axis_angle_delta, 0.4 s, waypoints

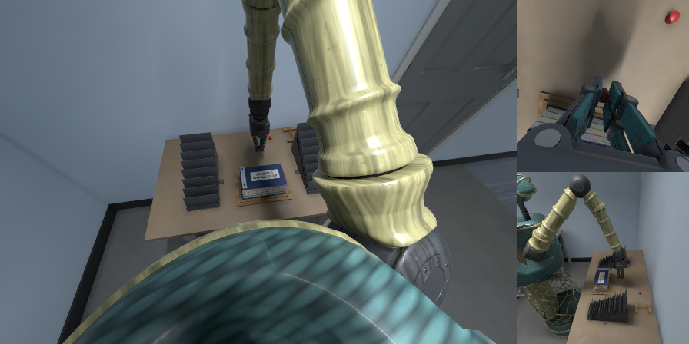R 633 -343 861, 1 0 -100, -35 -94 0, 13. Base. Head -30 54. Camera 113 -37 1477, 51 -29 -81, -50 -87 0

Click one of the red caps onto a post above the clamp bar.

position: -5.1 8.2 3.5; rotation: 0.68 0.73 -0.08 0.4; gripper: 0.0
base: 0.0 0.0 0.0
head: 0.1 0.0
